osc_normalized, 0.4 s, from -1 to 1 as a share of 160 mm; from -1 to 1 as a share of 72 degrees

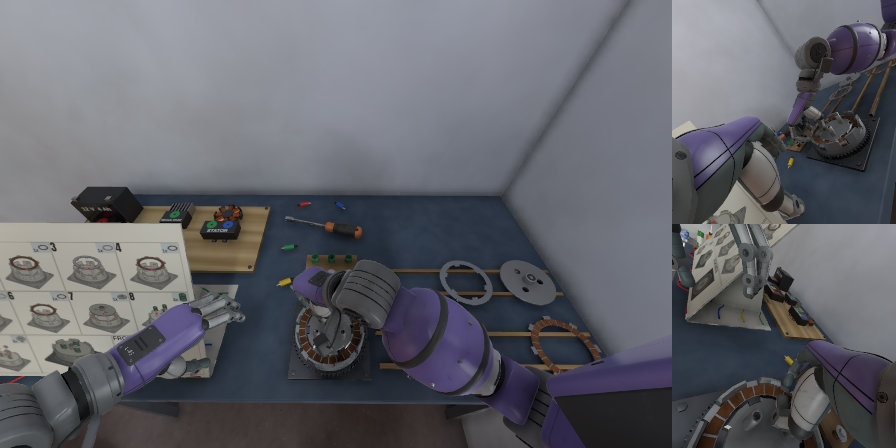R 358 -26 41, 1 5 -100, 86 50 4, 7, tips 19 31 107, 19 60 108, 6 45 62, -10 43 56. L 310 128 116, 25 -30 -92, -58 71 -39, 70, tips 15 -4 125, 21 -89 125, 4 -89 125, -12 -90 122. Base. Camera 132 -20 539, 65 -17 -74, -25 -97 0

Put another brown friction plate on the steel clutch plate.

[0.000, 0.000, 0.000, 0.000, 0.000, 0.000, 0.74, -0.004, -0.038, 0.007, -0.004, 0.050, 0.007, 0.000, -0.001, 0.016, 0.000, -0.004, 0.013, 0.000, 0.000, 0.000, 0.000, 0.000, 0.000, -0.46, 0.000, 0.000, 0.000, 0.000, 0.000, 0.000, 0.000, 0.000, 0.000, 0.000, 0.000, 0.000, 0.000, 0.000, 0.000]
